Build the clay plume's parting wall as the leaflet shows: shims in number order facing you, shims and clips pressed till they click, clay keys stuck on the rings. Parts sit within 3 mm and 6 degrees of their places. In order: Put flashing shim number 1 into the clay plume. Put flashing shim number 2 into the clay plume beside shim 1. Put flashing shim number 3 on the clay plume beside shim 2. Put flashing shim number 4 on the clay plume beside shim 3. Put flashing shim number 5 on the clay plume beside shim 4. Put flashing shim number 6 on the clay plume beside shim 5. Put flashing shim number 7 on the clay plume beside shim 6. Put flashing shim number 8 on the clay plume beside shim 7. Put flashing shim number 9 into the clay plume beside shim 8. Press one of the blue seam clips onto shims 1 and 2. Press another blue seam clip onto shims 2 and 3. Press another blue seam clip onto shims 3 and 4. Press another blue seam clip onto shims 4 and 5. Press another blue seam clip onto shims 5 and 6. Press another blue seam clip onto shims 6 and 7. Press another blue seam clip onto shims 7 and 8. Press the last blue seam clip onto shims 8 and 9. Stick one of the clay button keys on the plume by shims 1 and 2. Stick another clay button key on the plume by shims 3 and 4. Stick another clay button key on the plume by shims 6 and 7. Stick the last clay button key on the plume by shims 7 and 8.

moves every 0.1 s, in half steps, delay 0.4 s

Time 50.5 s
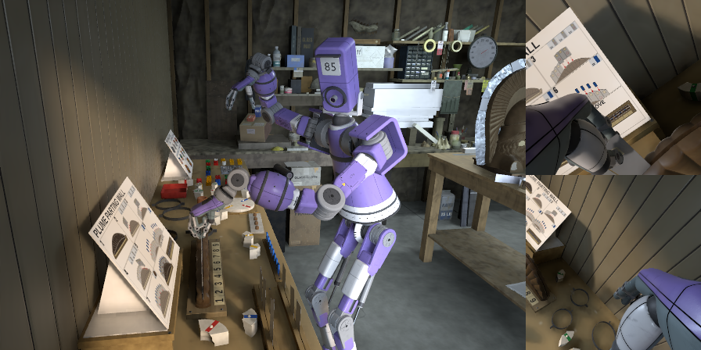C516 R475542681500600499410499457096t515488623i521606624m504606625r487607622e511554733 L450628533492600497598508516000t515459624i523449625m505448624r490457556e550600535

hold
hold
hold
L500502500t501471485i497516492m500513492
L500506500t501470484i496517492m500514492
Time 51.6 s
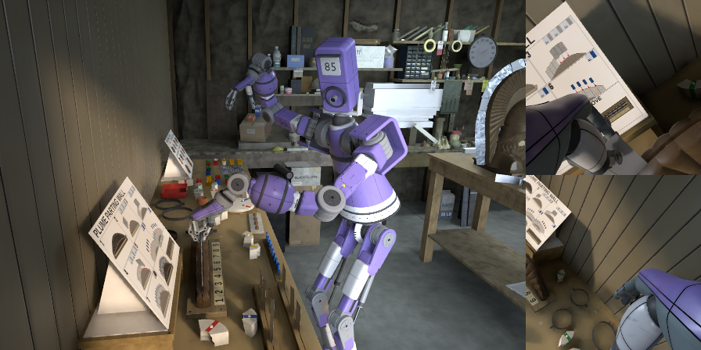C516 R475542682500600499410499457096t515488623i521606624m504606625r487607622e511554733 L450631533491600497598509516000t514458624i524449625m505448624r490457556e551601535

L503534498
L503538501t505468483i496515493m497513493
L503542501
L502546499
L495502496500500500500
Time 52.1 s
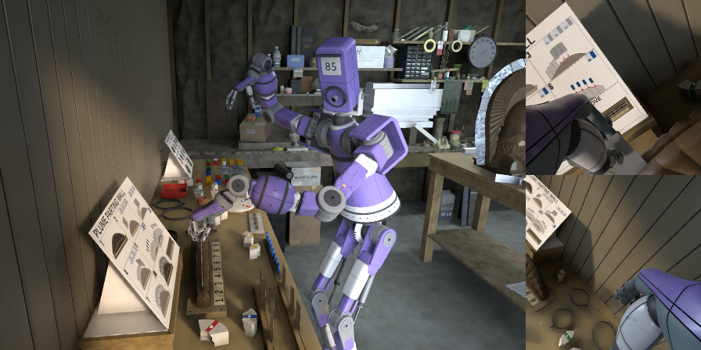C516 R475542682500600499410499457096t515488623i521606624m504606625r487607622e512554733 L450631533490599497598510516000t515458624i524449625m508449624r490457556e551602536

hold
hold
R500500500
hold
hold
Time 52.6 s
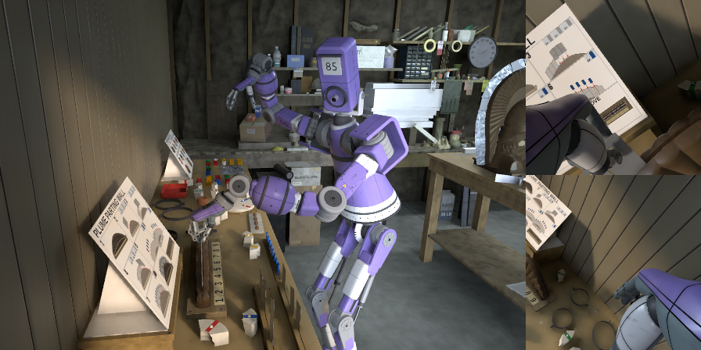C516 R476542682500600499410499457096t515488623i521606624m504606625r487607622e512554733 L450631533490599497598511516000t514458623i517449625m507448624r490457556e551602536

L497504499t503479491i502510495m499507496
L497502499t500496499i501501500m500501500
Lt500501500i499499500m500499500
L497496499t500501500i498499500m500499500
L497476499t500501500i499498500m500498500
L502452499t500501499i499497500m500497500
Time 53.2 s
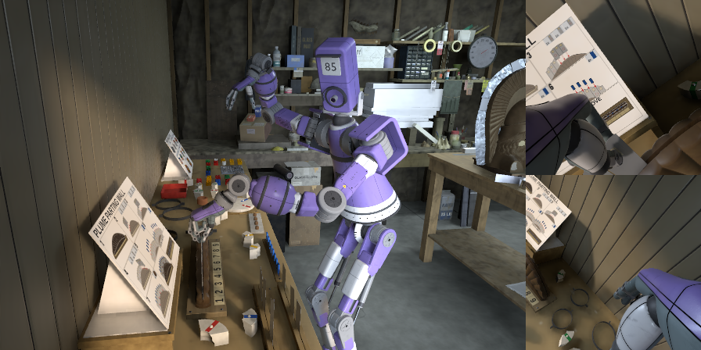C516 R475542681500600499410499457096t515488623i521606624m504606625r487607622e512554733 L450631533490599497598511516000t514459624i519449625m507448624r490457556e551602536

L513428494502500499500t501506500i500490501m500491501r500501504
R500500500 L528422489t502510500i502489501m500489501r500501505
L557446477t501507500i503490501r500501506
L581488467i504494500r500501506
L589522461501502497500r500501505
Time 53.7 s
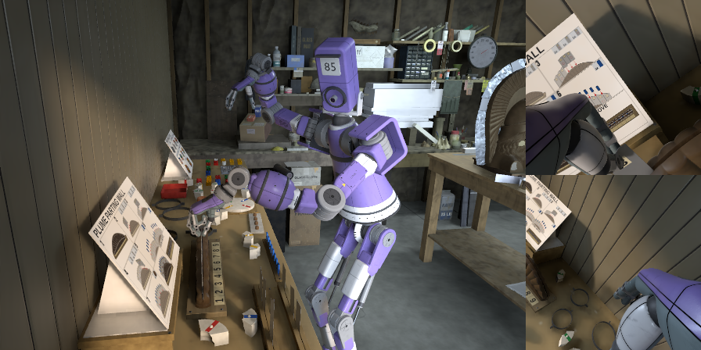C516 R475542681500600499410499457096t515488623i521606624m504606625r487607622e512554733 L450624533489599497598511516002t513463624i517447625m507446624r490457556e551600535

L589544464i503499500
L584558467
L583562466r500500501
L583564466503500498500e597512477
L579562468
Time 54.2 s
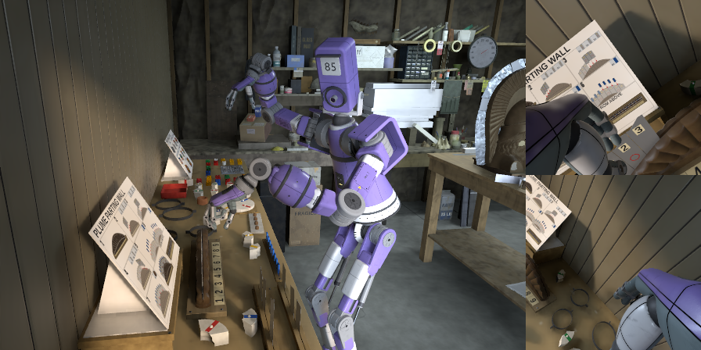C516 R475542681500600499410499457096t515488623i521606624m504606625r487607622e512554733 L469617525490599498598510515021t515471624i522436625m507436625r490460565e563600525

L568558473
L556554476
L540542484
L526532488501500497500
L511518495
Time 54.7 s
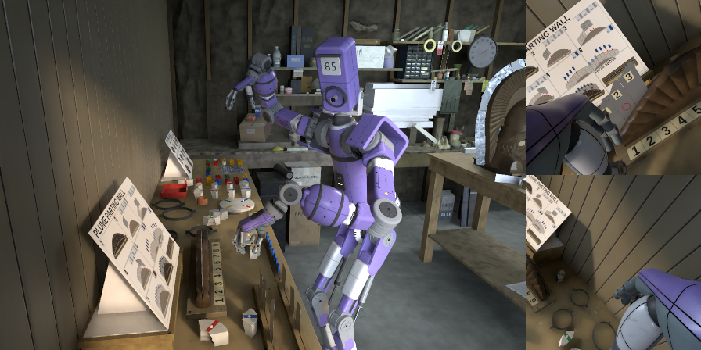C516 R475542681500600499410499457096t515488623i521606624m504606625r487607622e512554733 L491634516491600499598509515021t515471624i524435625m507436625r490460566e589606519

hold
hold
hold
L500518504t500496500i500505500m500504500
L500534512
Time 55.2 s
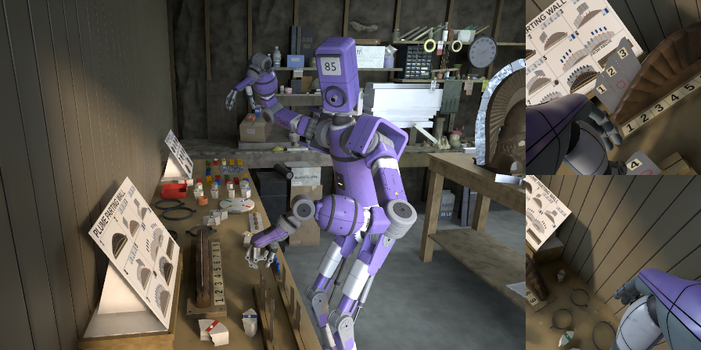C516 R475542681500600499410499457096t515488623i521606624m504606625r487607622e512554733 L499642513492600499599508515021t515471624i524435625m507436625r490460566e600606518

L499538510498502501500i500505500m500504501
L500534504t500497500i500505500m500504500
L501528502t500497500i500505500m500505500
L500522500t500497501i500506500m500505500
L500512500t500497500i500506500m499505500
L500504500t500496500m499505500
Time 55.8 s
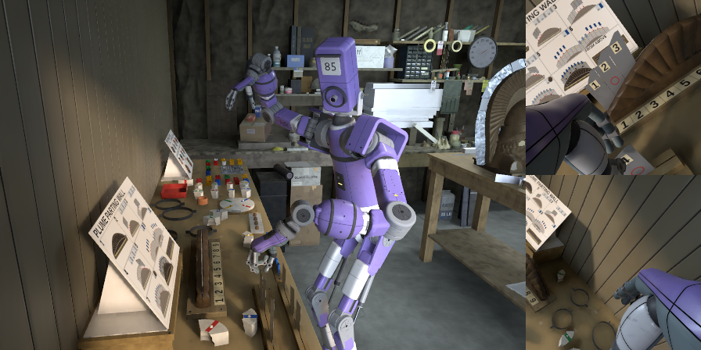C516 R475542681500600499410499457096t515488623i521606624m504606625r487607622e512554733 L499648514492600498599508514013t515468624i524440625m507440625r490460566e601609519

Lt500495500m500504500
Lt500495500
Lt501496499i499504499m500502499
L500498500t502487495i498509497m499507496r500500498
L500488500t503479490i496513494m499511493r500500497
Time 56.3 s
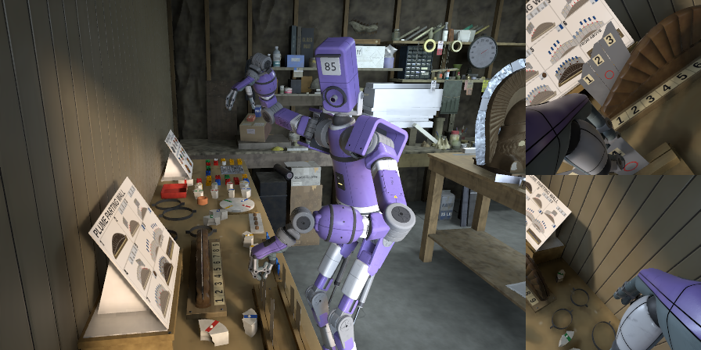C516 R475542681500600499410499457096t515488623i521606624m504606625r487607622e512554733 L499653514491600498599509514001t515463624i524448626m506447625r490460566e601610521

L500472500t503476489i496514494m499512493r500500497
L500452500t503475489i496514494m498512493r500500497
L499444503r500500497
L491432508i494512495r500500497
L484424515r500500497
